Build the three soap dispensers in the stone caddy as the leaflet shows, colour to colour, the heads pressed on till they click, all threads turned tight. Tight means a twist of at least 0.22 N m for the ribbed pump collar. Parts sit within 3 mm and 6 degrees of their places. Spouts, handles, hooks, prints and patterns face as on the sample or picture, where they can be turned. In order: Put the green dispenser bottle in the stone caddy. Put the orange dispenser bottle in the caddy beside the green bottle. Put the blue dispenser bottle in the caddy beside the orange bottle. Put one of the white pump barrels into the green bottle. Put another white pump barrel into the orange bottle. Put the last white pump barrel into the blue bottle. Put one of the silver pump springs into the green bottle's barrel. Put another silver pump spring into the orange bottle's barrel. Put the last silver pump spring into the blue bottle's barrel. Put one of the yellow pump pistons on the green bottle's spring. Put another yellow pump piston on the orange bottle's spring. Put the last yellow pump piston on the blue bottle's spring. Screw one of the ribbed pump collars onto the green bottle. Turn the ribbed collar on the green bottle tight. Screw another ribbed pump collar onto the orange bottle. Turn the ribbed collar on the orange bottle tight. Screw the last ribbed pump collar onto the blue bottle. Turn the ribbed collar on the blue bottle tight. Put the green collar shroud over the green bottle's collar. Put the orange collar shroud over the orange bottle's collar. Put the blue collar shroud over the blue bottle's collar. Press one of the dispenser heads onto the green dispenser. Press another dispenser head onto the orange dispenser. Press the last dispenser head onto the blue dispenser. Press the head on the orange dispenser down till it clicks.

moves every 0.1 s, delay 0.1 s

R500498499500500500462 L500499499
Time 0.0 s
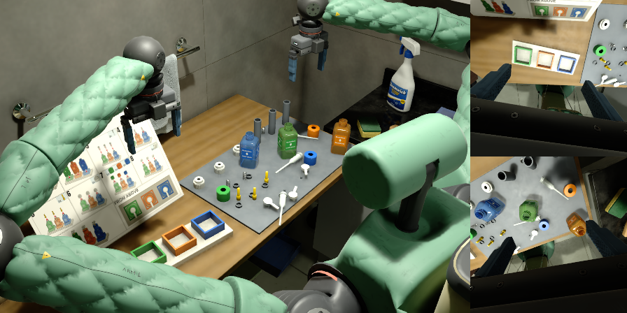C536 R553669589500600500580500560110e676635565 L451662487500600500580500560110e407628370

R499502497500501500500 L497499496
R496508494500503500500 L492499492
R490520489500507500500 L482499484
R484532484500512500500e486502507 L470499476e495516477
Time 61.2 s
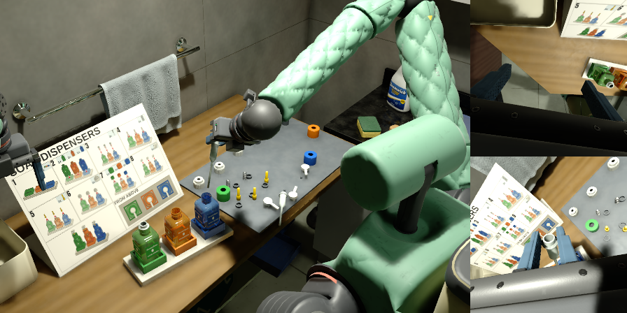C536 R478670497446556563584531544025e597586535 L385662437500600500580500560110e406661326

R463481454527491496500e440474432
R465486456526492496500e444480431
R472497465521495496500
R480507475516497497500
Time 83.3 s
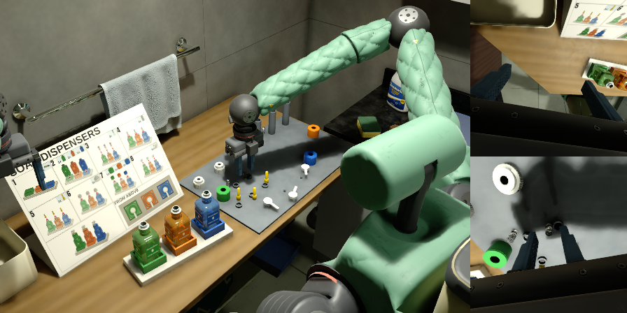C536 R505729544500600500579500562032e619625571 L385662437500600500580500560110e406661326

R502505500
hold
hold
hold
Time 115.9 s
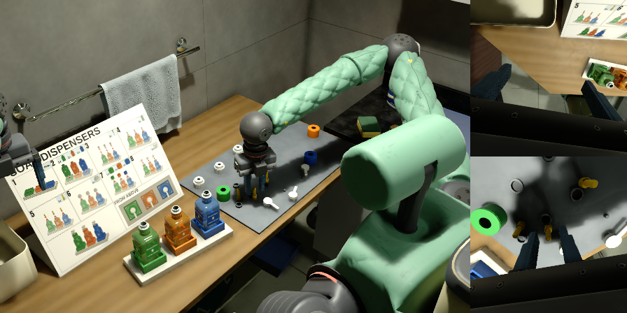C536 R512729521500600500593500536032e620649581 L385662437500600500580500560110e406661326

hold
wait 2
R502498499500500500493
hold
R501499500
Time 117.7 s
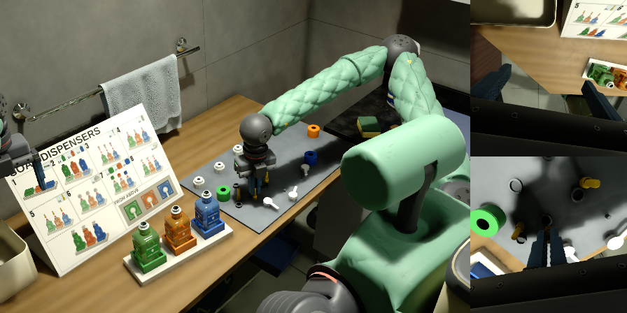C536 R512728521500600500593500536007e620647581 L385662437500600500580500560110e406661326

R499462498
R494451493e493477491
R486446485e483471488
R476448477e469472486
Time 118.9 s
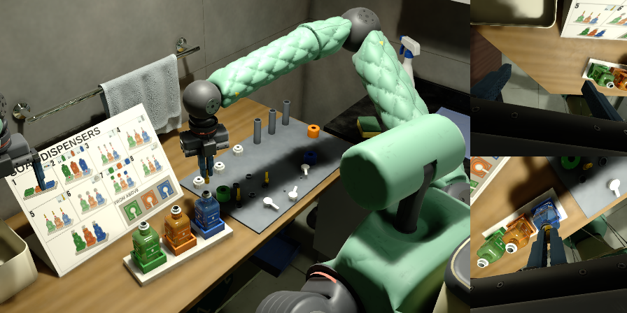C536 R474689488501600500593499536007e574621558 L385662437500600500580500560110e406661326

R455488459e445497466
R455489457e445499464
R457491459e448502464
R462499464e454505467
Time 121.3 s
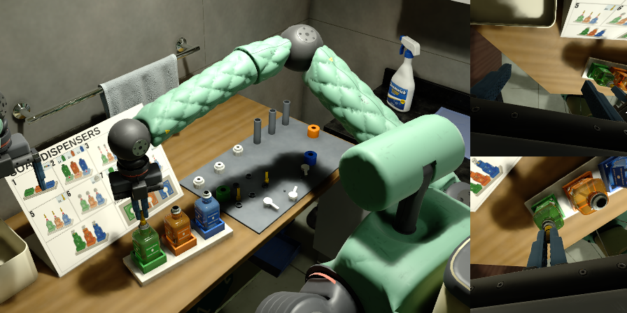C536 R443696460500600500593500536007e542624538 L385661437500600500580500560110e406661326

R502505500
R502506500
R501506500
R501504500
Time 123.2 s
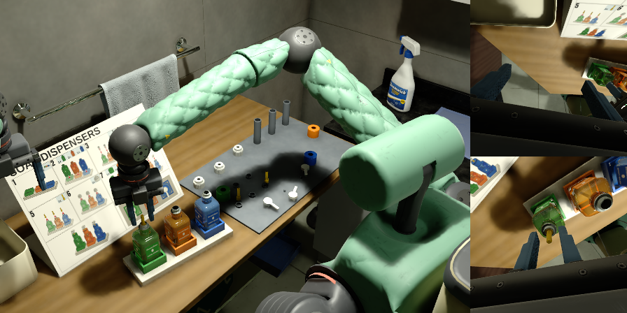C536 R443699460500600500593500536033e541625538 L385662437500600500580500560110e406661326

R501493501
R502487501
R507476506
R515467512
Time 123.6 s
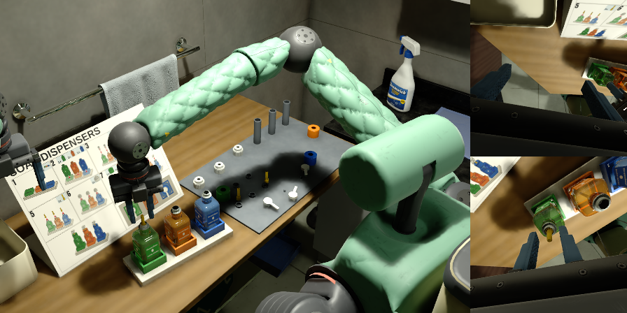C536 R443696461500600500593500536033e543624539 L385662437500600500580500560110e406661326

R527472524e525492516
R538485537e536497527
R543499544e541505534
R543509543500500500500e540510534
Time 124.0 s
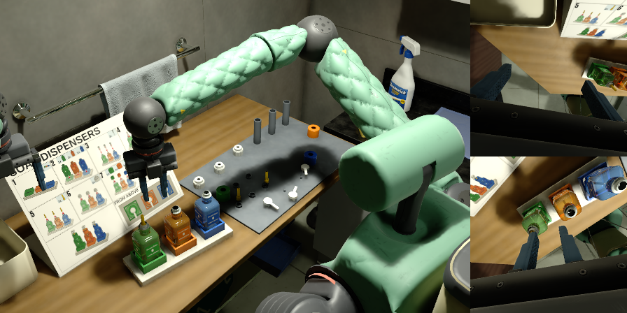C536 R455687473500600500593500536033e560621550 L385661437500600500580500560110e406661326

R542515542e539513532
R542517541e540516531
R542518540e541517529
R543518541e543518528
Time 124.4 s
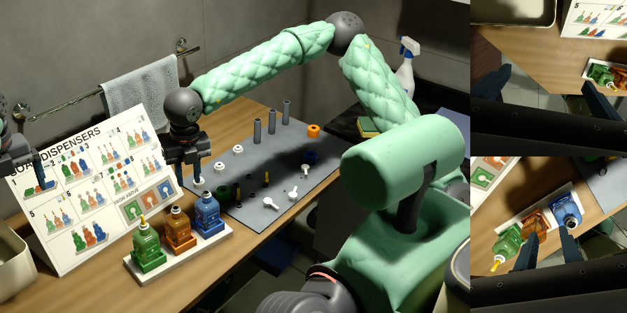C536 R473694491500600500593500536033e580626563 L385662437500600500580500561110e406661326

R543517541e544519526
R542517542e545520523
R542518541e546520520
R541518541e547521518
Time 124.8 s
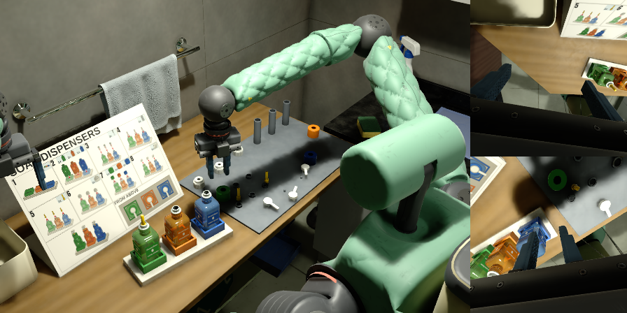C536 R493703511500600500593500536033e603633573 L385662437500600500580500560110e406661326

R542518541e549522516
R542517541e549522513
R541517540e547523510
R539518538e545523508
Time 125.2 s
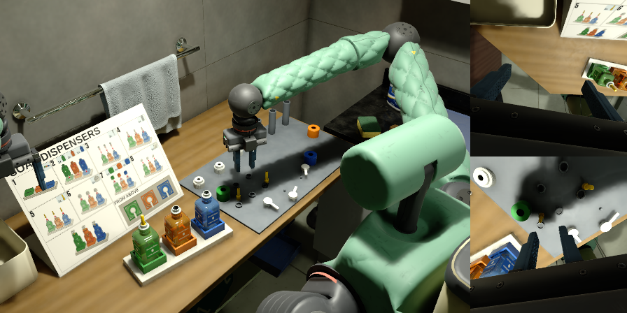C536 R509710527500600500593500536033e626642579 L385661437500600500580500561110e406661326

R532519531e536521506
R524518523e524517504
R514515513
R506511505
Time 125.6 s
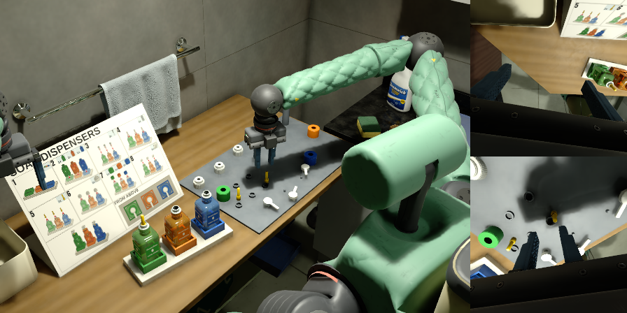C536 R521719539500600500593500536033e640649581 L385661437500600500580500561110e406661326

R502506501
R501501500
hold
hold
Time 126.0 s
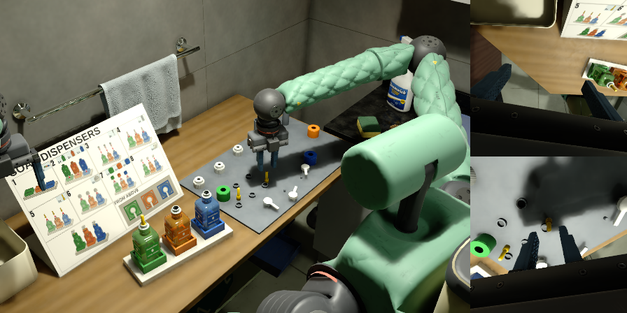C536 R521721540500600500593500536033e640650581 L385662437500600500580500560110e406661326

R502504500
R502510501
R501514501
R501514500
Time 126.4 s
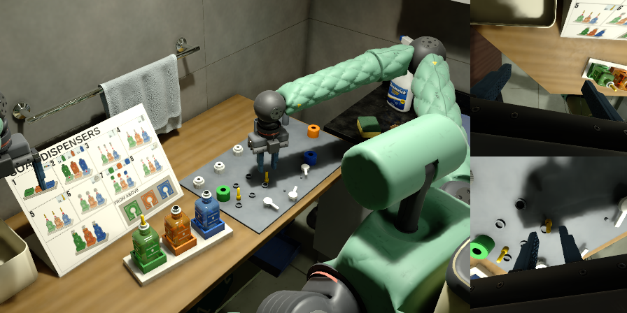C536 R522724540500600500593500536033e640652582 L385662437500600500580500560110e406661326

R502512499
R502508499
R501503500
hold
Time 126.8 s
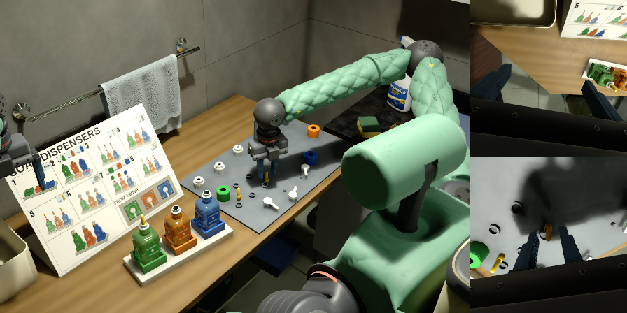C536 R522729540500600500593500536033e639654582 L385662437500600500580500560110e406661326

R501499500
hold
R501499500500500500493
hold
hold
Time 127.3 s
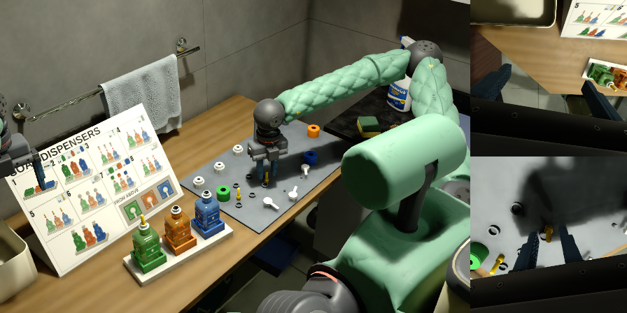C536 R521729540500600500593500536026e639654582 L385662437500600500580500561110e406661326

R502499500500500500493
hold
R501499499500500500493
hold
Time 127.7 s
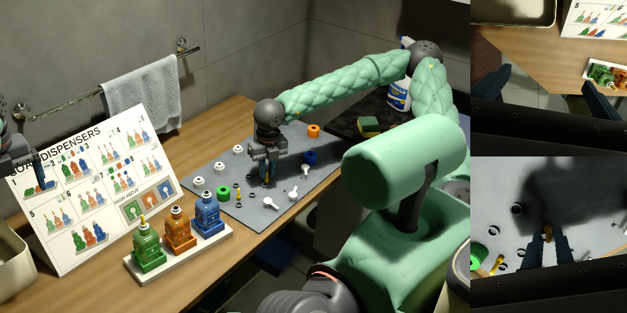C536 R522729540500600500593500536012e639654582 L385662437500600500580500561110e406661326

R501499500500500500496
hold
R502499500500500501497
hold
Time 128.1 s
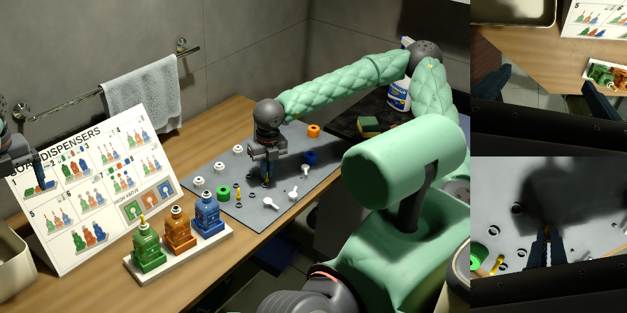C536 R522730540500600500593500536007e639654582 L385662437500600500580500560110e406661326

hold
R501497500e494497499
R501492500
R500485499
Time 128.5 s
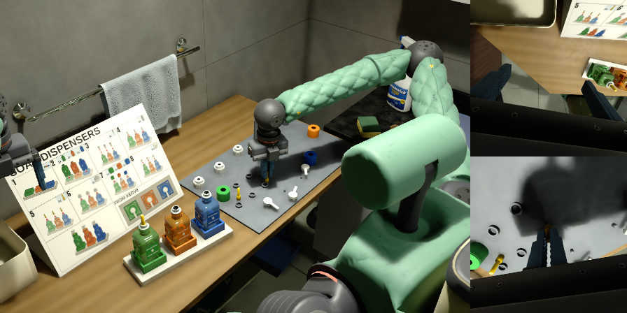C536 R522728540500600500593500536007e639653582 L385662437500600500580500560110e406661326

R498473495
R493462490
R484457481e475476494
R476459472e464473493
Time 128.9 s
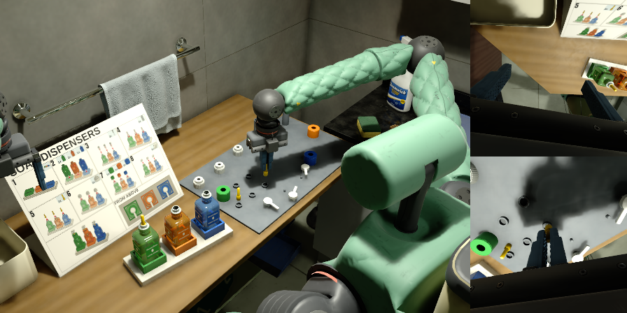C536 R519717537499600500593500536007e635646580 L385661437500600500580500561110e406661326

R469463465e454474492
R466470461e449477491
R465475460500500500500e446479489
R464478458e443480486
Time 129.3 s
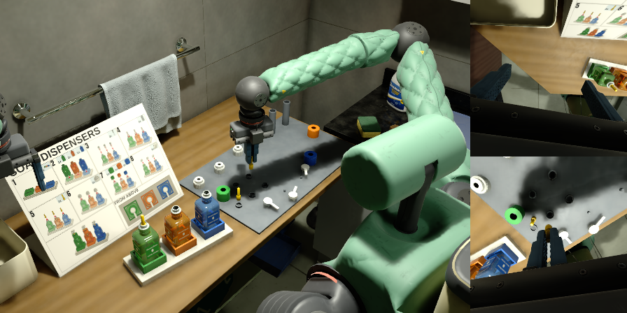C536 R505702522500600500593500536007e616634576 L385662437500600500580500561110e406661326

R463481458e444483484
R463481457e444484482
R464481458e446486480
R464481458e447487478
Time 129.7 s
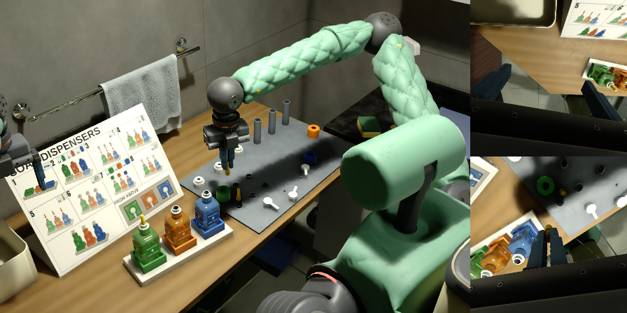C536 R488694504500600500593499536007e593625568 L385662437500600500580500560110e406661326

R463482457e447489475
R463482457e448490473
R465484459e451492473
R467488462e454495473
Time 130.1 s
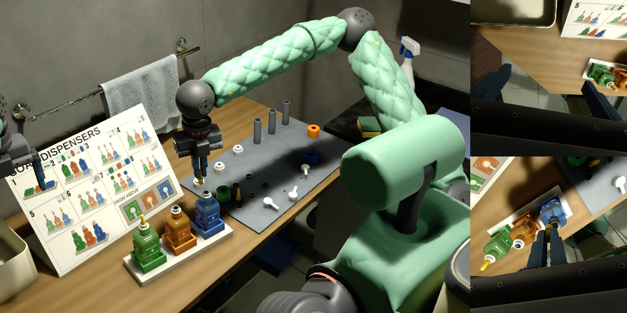C536 R472687485501600500593499536007e572619556 L385662437500600500580500560110e406661326

R475499470e462501479
R483509478e470507486
R492512490e481508494
R499510498
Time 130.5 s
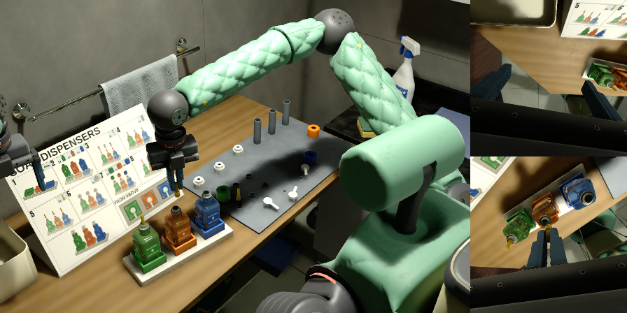C536 R461688474500600500593499536007e561619549 L385662437500600500580500560110e406661326

R502505500
hold
hold
hold
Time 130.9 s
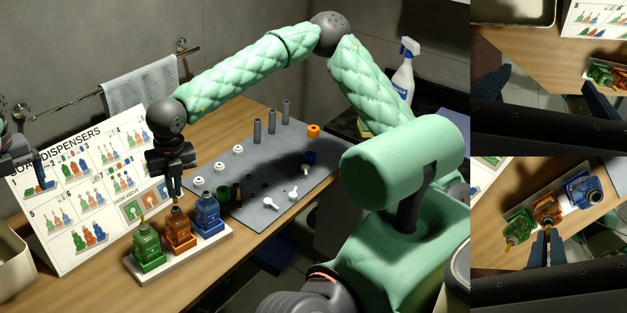C536 R461690474500600500593500536007e561620550 L385661437500600500580500560110e406661326

R501499500
R501501500
R501503500
R501504500
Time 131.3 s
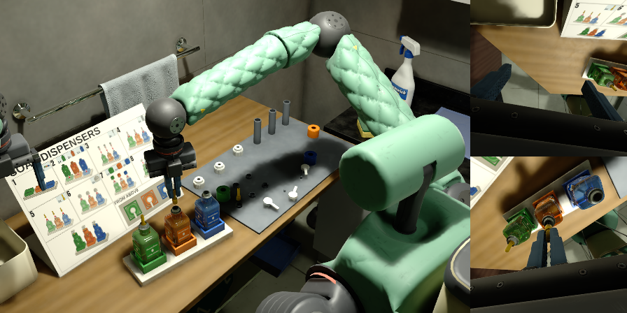C536 R461691474500600500593500536007e561620550 L385662437500600500580500561110e406661326

R501504500
R502505499
R502505499
R502504500
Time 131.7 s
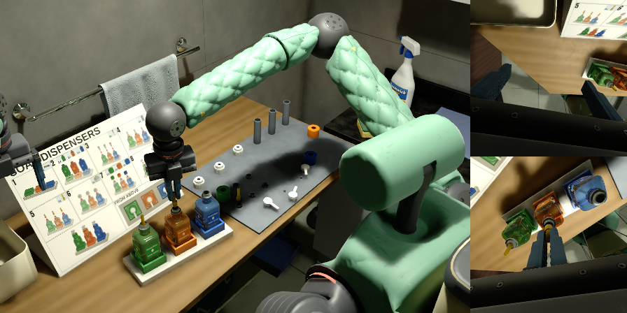C536 R461694473500600500593500536007e560621550 L385662437500600500580500560110e406661326

R501504500
R501505500
R502505500
R502505500
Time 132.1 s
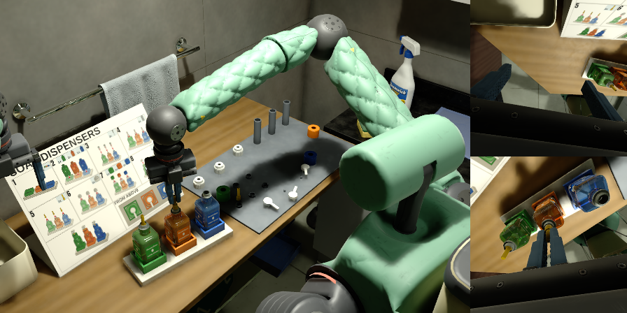C536 R461696474500600500593500536007e560623551 L385662437500600500580500560110e406661326

R501505500
R501505500
R501505500
R501504500
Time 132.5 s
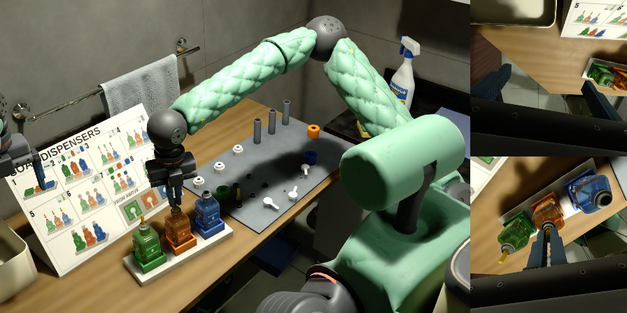C536 R461698474500600500593500536007e559624551 L385662437500600500580500560110e406661326

hold
hold
R501499500
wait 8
R502499500500500500525
hold
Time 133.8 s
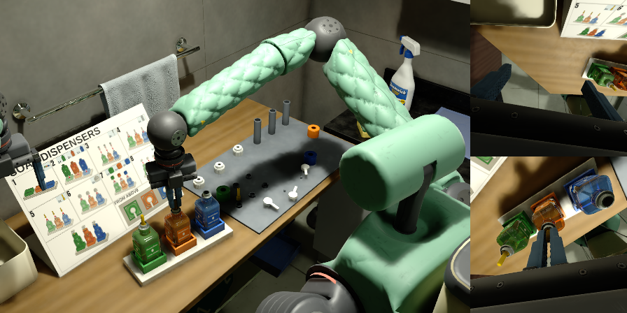C536 R461699474500600500593500536007e559624551 L385662437500600500580500560110e406661326

hold
R501498500
hold
hold
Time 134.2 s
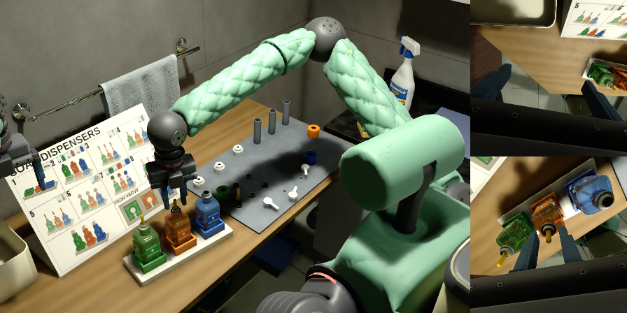C536 R461699474500600500593500536032e559624551 L385662437500600500580500560110e406661326

R501496499
R501492499
R503484501500499501500
R508473507500498501500
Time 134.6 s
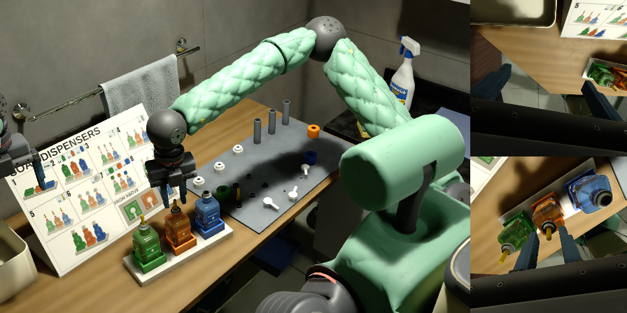C536 R461696474500600500593500536032e560623551 L385662437500600500580500560110e406661326

R516470517500495500500
R527481531500491500500e529504519
R535498541500488500500e536513528
R537511544500487500500e537521531
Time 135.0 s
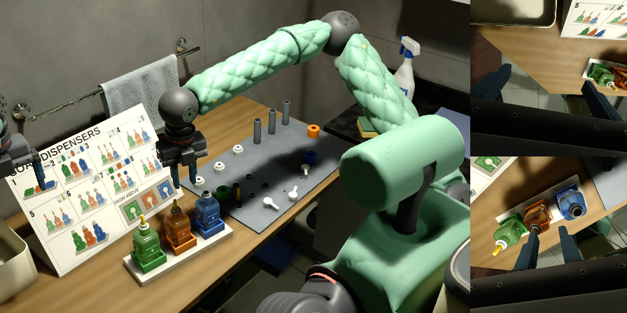C536 R471689485499600500588500547032e574623559 L385661437500600500580500560110e406661326

R536519543500487499500e536526530
R536523541500487499500e537528528
R535524539500487500500e537528526
R535525539501488500500e538528524
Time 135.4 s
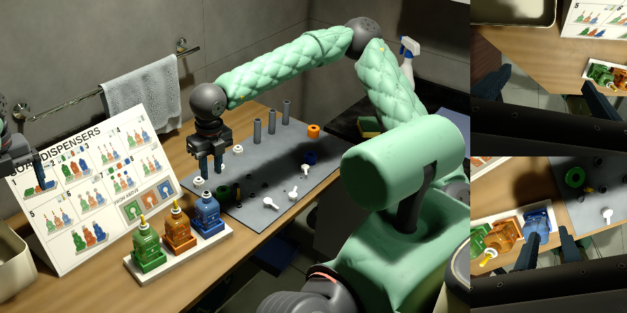C536 R486698504500600500577501564032e592634572 L385662437500600500580500561110e406661326

R533528538501489500500e536529521
R529531534500490500500e532530518
R524533528500491499500e524529515
R515531517500495499500e511523510
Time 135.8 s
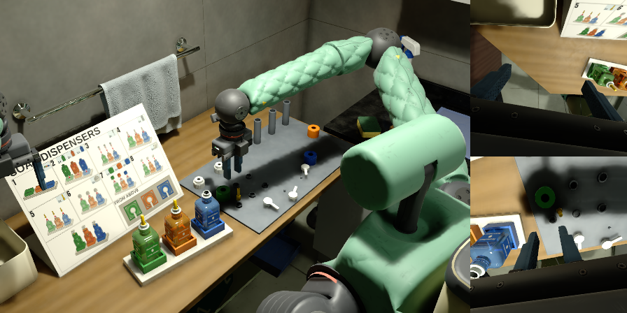C536 R498712518500600500567500575032e608645579 L385661437500600500580500561110e406661326

R508527508500497500500e503517506
R504519502e498513504
R502510500
hold
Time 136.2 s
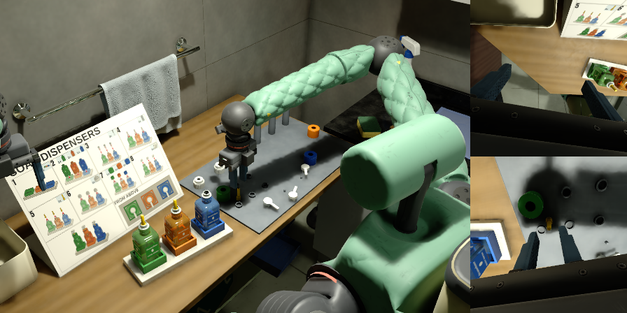C536 R500721520500600500565500576032e610650581 L385662437500600500580500561110e406661326

hold
hold
hold
R502505501
R502511501501501500500
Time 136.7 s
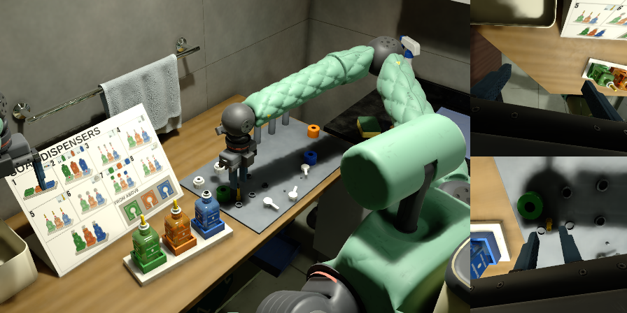C536 R500721520500600500565500576032e610651581 L385662437500600500580500560110e406661326

R502514501
R501513500
R501511500
R501508499
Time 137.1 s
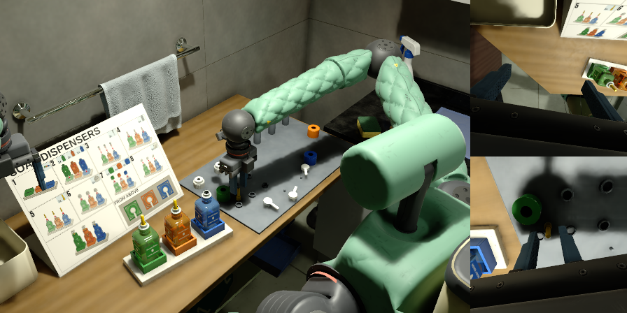C536 R500728521500600501565500576032e609654582 L385662437500600500580500560110e406661326

R502504500
hold
hold
hold
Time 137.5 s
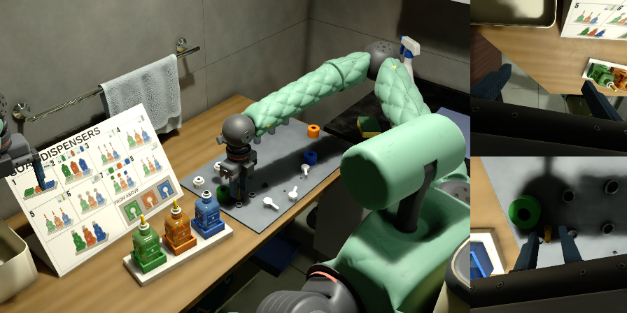C536 R500730521500600501565499576032e608655582 L385662437500600500580500560110e406661326

R501498499500500500493
hold
R501499500
R501499500500500500493
hold
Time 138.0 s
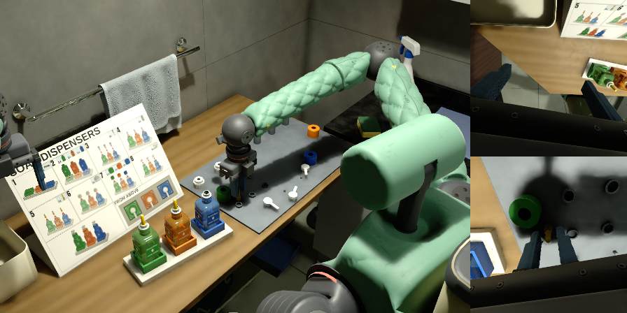C536 R500730521500600501565499576018e608655582 L385662437500600500580500561110e406661326

R501498500500500500493
hold
R501499500500500501497
hold
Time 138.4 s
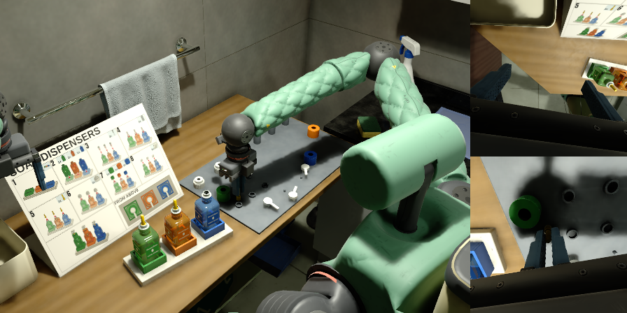C536 R500729521500600501565500576007e608655582 L385662437500600500580500560110e406661326

R502499500500500500497
hold
hold
R501496499
R501490499
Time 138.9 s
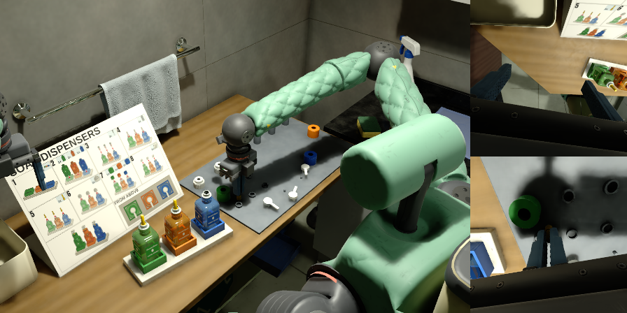C536 R500729521500600500565500576007e608655582 L385662437500600500580500561110e406661326

R498480495e494489496
R494469488e488483493
R487460478e478479490
R482458470e470478488
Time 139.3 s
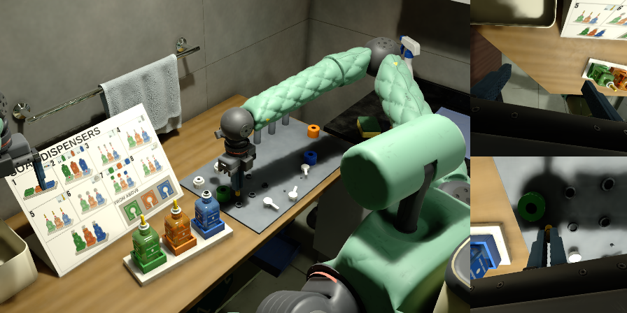C536 R498720517500600500565500576007e604647579 L385661437500600500580500561110e406661326

R479457466e465477485
R478458464e464477483
R479459464e464478481
R479460465e465478480
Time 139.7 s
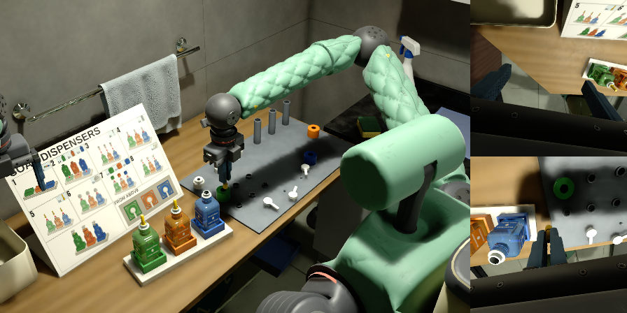C536 R488702503500600501565499576007e591636572 L385662437500600500580500560110e406661326

R481467469e469483482
R484475473e472488484
R490487480499499500500e478495489
R495499490
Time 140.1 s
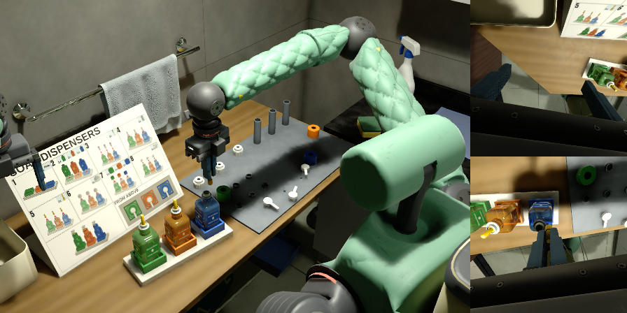C536 R480689490500600501565499576007e580629565 L385662437500600500580500560110e406661326

R500505497
R501503499500500501500
hold
hold
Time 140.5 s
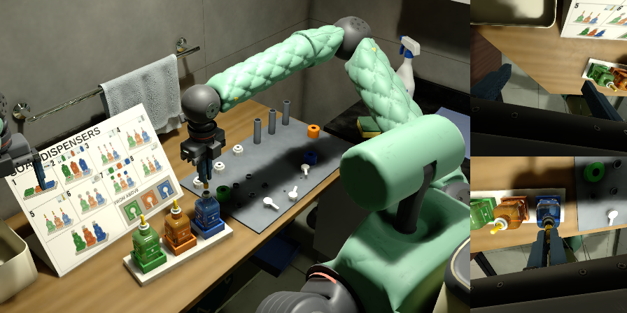C536 R479691488500600500565500576007e579629565 L385662438500600499580500560110e406661326

hold
R502500500
R502502500
R502504500
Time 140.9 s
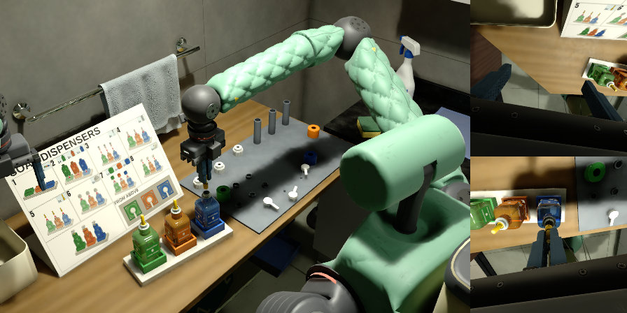C536 R479691488500600500565500576007e579629565 L385662437500600500580500561110e406661326

R501505500
R501505500
R501504500
R502504500
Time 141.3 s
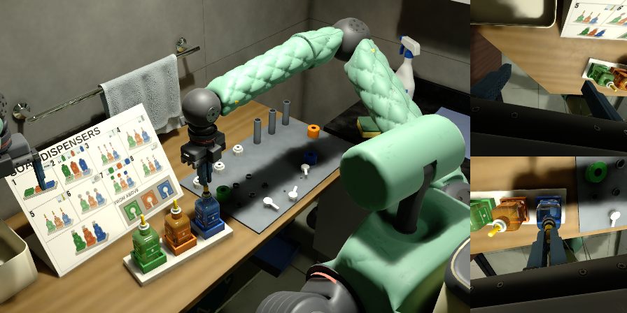C536 R479694488500600500565500576007e579631565 L385662437500600500580500560110e406661326

R502505500
R502505500
R502504499
R501505499
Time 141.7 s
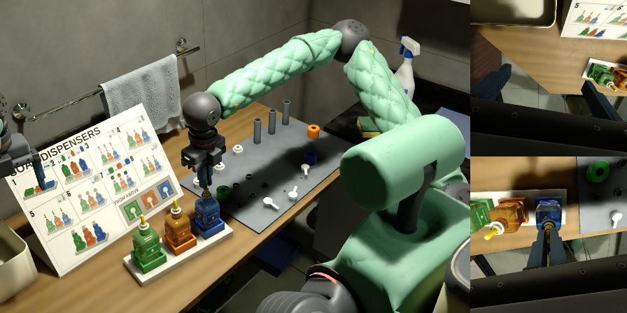C536 R479696488500600500565500576007e578632566 L385661437500600500580500560110e406661326

R501506500
R501506500
R501506500
R501505500
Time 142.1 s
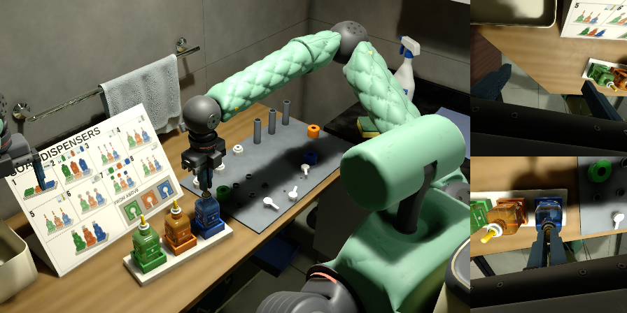C536 R479698488500600500565500576007e578633566 L385662437500600500580500560110e406661326

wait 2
R502501500
hold
R501499500
hold
